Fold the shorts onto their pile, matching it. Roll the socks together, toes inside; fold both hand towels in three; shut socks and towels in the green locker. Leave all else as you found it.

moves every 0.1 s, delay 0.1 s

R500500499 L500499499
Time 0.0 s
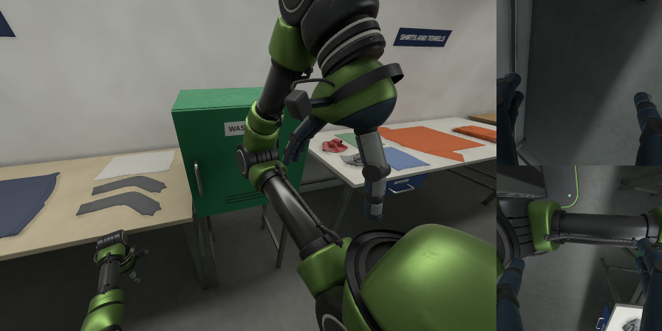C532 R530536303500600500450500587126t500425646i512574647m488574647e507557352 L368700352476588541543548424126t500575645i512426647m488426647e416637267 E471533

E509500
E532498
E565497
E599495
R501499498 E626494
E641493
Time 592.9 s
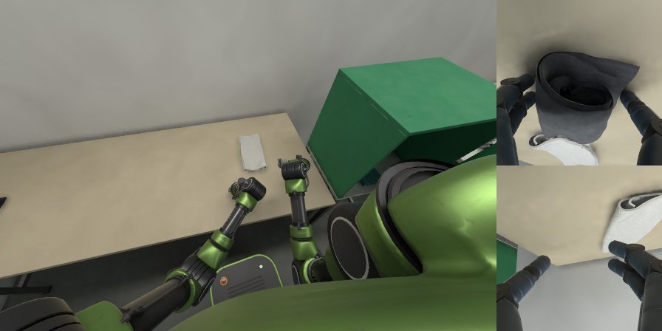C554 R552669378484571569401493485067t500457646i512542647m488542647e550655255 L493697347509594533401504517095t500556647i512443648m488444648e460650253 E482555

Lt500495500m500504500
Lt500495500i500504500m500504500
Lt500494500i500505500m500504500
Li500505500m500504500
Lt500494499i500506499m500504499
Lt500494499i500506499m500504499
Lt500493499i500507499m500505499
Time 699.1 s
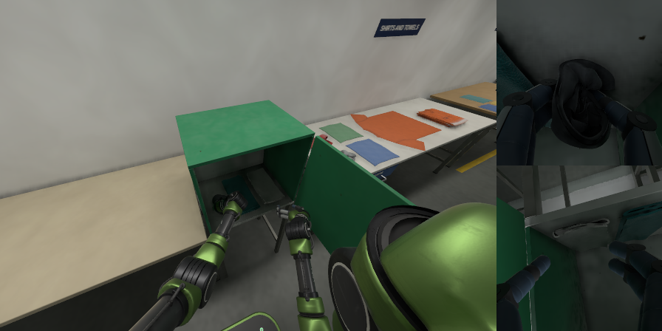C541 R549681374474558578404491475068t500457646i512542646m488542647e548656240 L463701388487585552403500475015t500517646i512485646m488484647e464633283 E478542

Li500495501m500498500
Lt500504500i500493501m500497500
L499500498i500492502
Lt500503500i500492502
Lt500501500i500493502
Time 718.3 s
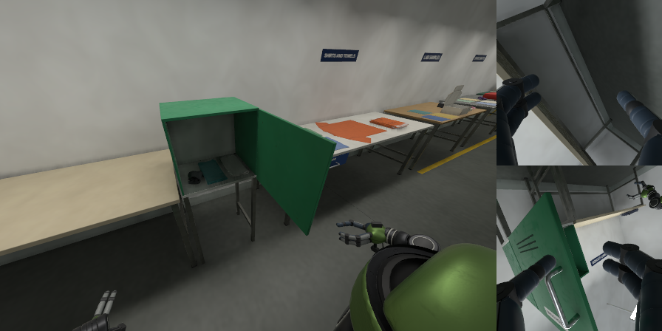C531 R599642363406523524472481406054t500464646i512535646m488535647e582652287 L361699309451553570482572433090t500554646i512446647m488447647e447663215 E476532

R514467524509490505500 L486499480504494498500
R511469522507492505500 L489499485503495499500
R508471522506493504500 L492499489502496499500
R506471522506493504500 L494499492502497499500
R505471523505493505500 L495499493
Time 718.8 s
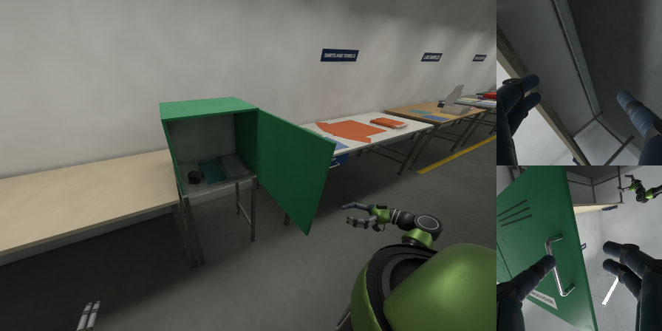C531 R604629373402514512487490401054t500464646i512535646m488535647e592642299 L355698302446550568489576436090t500554646i512446647m488447647e448663214 E476532

R504470523505493505500 L496499494501498500500
R503470522505493505500 L497499495
R502478515
hold
hold
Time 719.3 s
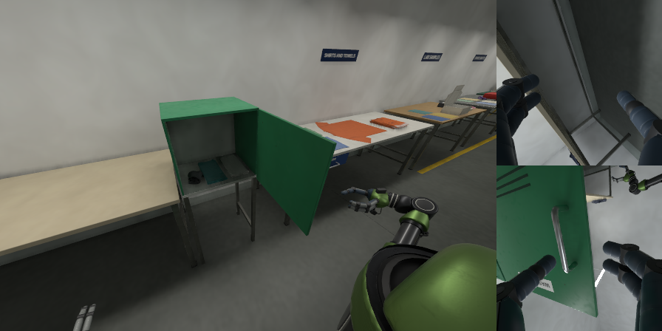C531 R606618381400507503497496400054t500464646i512535646m488535647e598633307 L354698300445549567491577436090t500554646i512446647m488447647e448663214 E476532

hold
hold
R500499499
R494498503500498500500t500501500i500499500m500499500
R484497511501495501500
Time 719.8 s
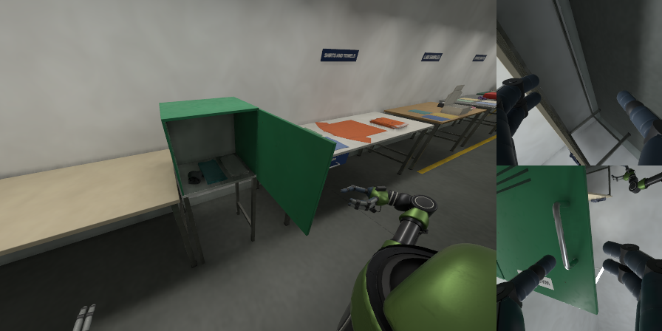C531 R606617382400507503497496400054t500464646i512535646m488535647e598633307 L354698300445549567491577436090t500554646i512446647m488447647e448663214 E476532

R475496518502492502500t500502500m500498500
R469496522502490502500t500506499i500495500m500495500
R468496521502490502500t500502500i500499500m500499500
R469495519502490502500t500507499i500494499m500495499
R471496514502491502500t500501500i500499500m500499500
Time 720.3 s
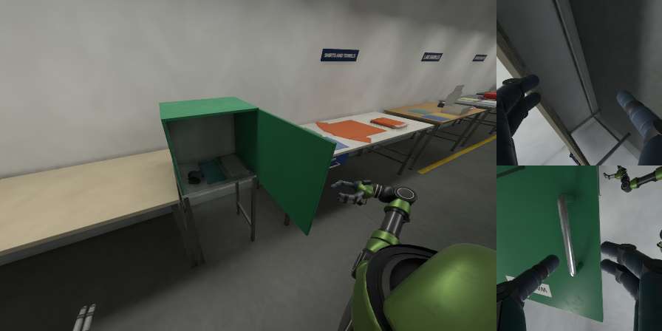C531 R594616390401504490510499401046t500469645i512532646m488532646e594630315 L354698300445549567491577436090t500554646i512446647m488447647e448663214 E476532

R473496509501493501500t500499500i500499500
R474497504501494501500t500499501i500500501m500500501
R475497499500495500500m500499500
R476497496500496501500t500502500i500499500
R477497495500496501500t500506499i500495499m500495499
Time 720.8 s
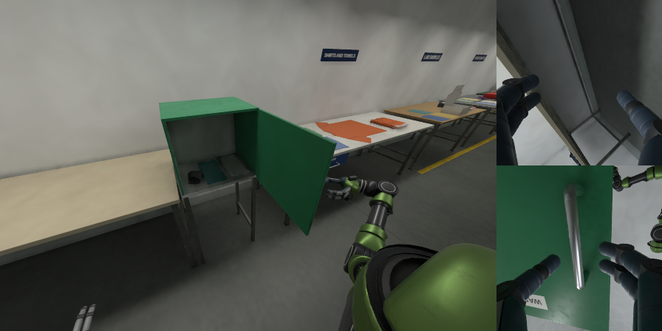C531 R583615392402503481519500402044t500469646i512531647m488530647e590630318 L354698300445549567491577436090t500554646i512446647m488447647e449663214 E476532

R478498495500496501500t500502500i500498500m500498500
R478498495500495501500t500505499i500496499m500496499
R481498496t500498500i500500501m500500501
Rm500501500
R494499498500499500500i500501500
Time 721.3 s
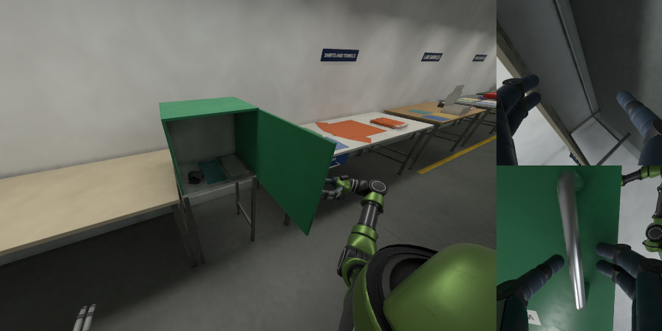C531 R576615390403502476524500403038t500472645i512528647m488527647e586633318 L354698300445549567491577436090t500554646i512446647m488447647e449663214 E476532

hold
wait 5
R499498498
hold
hold
hold
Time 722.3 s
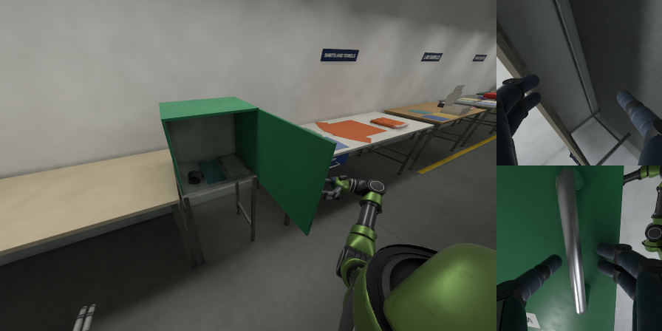C531 R575615390403502475525500403040t500471645i512528646m488528646e585633318 L354698300445549567491577436090t500554646i512446647m488447647e449663214 E476532

Rt500504500i500496500m500496500
hold
Rt500504500i500496500m500496500
Rt500504500i500496500m500496500
Rt500504500i500496500m500496500
Rt500504500i500496500m500496500
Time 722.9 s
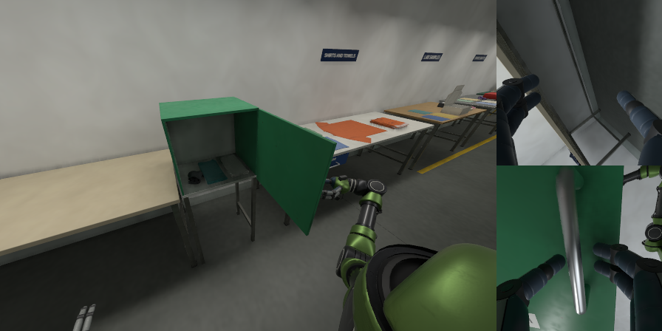C531 R575615390403502475525500403029t500476645i512523646m488523646e585633318 L354698300445549567491577436090t500554646i512446647m488447647e449663214 E476532

Rt500504500i500496500m500496500
Rt500504500i500496500m500496500
Rt500504500i500496500m500496500
Rt500504500i500496500m500496500
Rt500504500i500496500m500496500
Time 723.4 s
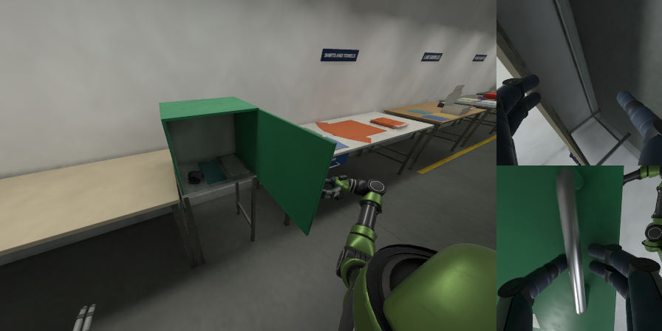C531 R575615390403502475525500403017t500482645i512517646m488517646e585633318 L354698300445549567491577436090t500554646i512446647m488447647e449663214 E476532

Rt500504500i500496500m500496500
Rt500504500i500496500m500496500
Rt500504500i500496500m500496500
Rt500504500i500496500m500496500
Rt500504500i500496500m500496500
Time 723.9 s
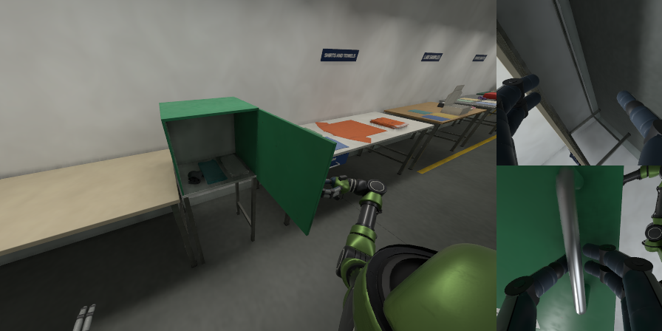C531 R575615390403502475525500403006t500489645i512511646m488511646e585633318 L354698300445549567491577436090t500554646i512446647m488447647e449663214 E476532

Rt500504500i500496500m500496500
Rt500504500i500495500m500496500
Rt500503500m500496500
Rt500502499i500498499m500498499
Rt500508496i500494497m500494497
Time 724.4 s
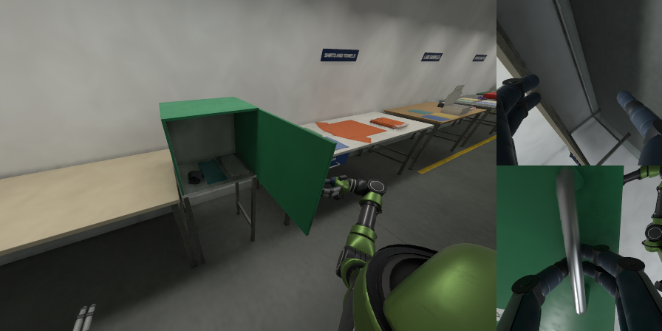C531 R575615390403502475525500403000t500494645i512505646m488506646e585633318 L354698300445549567491577436090t500554646i512446647m488447647e449663214 E476532

Rt500515492i500489495m500489495
Rt500518489i500487493m500487493
Rt500514492i500490495m500490495
Rt500508496i500495498m500495498
R498499496t500502500i500500501m500500501
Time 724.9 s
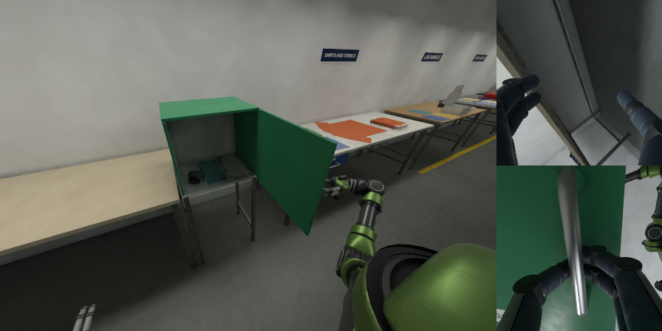C531 R575615390403502475525500403000t500497643i512502645m488502644e585633318 L354698299445549567491577436090t500554646i512446647m488447647e449663213 E476532

R494499493t500499501i500502501m500503501
R488499490500502500500i500502500
R483499488500503500500i500501500
R479499487500504500500t500505498i500498499m500498499
R478499487500504500500t500512494i500491496m500491496
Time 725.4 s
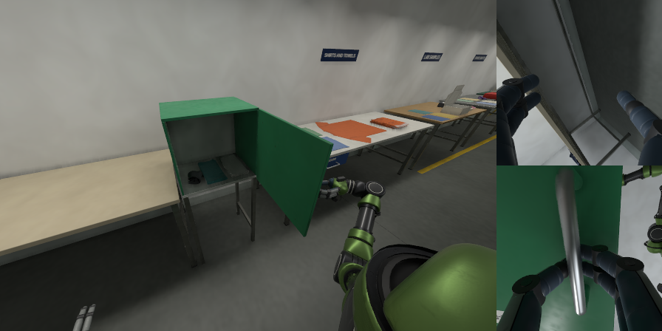C531 R570615387403502478522500403000t500495645i512504646m488505645e582638314 L354698300445549567491577436090t500554646i512446647m488447647e449663213 E476532

R478499487500505500500t500519489i500486493m500486493
R478499487500505500500
R475499486500506500500t500512494i500493497m500493497
R469499485501507500500t500505498i500499500m500499500
R464499483501507500500t500499501i500504502m500504502
